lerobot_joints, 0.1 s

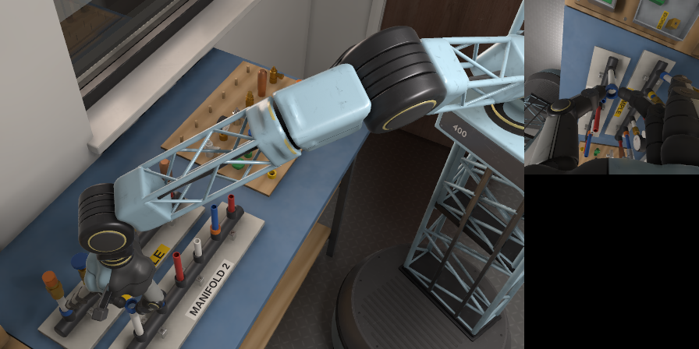R joints -2 64 -26 61 26 59 26, 918 -173 206, 1 -4 -100, 65 -76 4, 19, tips 0 -22 175, 30 106 172, 0 20 178, -30 95 176. Torso joints 710. Base. Camera 1024 362 1154, -40 -52 -75, -81 59 2
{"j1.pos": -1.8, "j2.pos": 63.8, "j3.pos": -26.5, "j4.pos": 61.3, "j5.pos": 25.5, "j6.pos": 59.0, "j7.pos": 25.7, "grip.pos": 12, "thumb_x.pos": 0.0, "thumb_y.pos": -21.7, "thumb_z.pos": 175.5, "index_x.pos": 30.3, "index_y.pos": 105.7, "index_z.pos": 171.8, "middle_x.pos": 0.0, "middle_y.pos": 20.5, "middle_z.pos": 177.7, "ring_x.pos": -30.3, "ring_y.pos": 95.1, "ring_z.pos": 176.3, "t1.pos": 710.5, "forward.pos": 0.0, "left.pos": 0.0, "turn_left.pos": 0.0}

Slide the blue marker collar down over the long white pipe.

{"j1.pos": -1.5, "j2.pos": 64.3, "j3.pos": -26.1, "j4.pos": 61.2, "j5.pos": 25.8, "j6.pos": 58.5, "j7.pos": 25.4, "grip.pos": 3, "thumb_x.pos": 0.0, "thumb_y.pos": -12.7, "thumb_z.pos": 172.2, "index_x.pos": 30.3, "index_y.pos": 107.1, "index_z.pos": 171.2, "middle_x.pos": 0.0, "middle_y.pos": 6.2, "middle_z.pos": 172.4, "ring_x.pos": -30.3, "ring_y.pos": 94.8, "ring_z.pos": 176.5, "t1.pos": 710.4, "forward.pos": 0.0, "left.pos": 0.0, "turn_left.pos": 0.0}
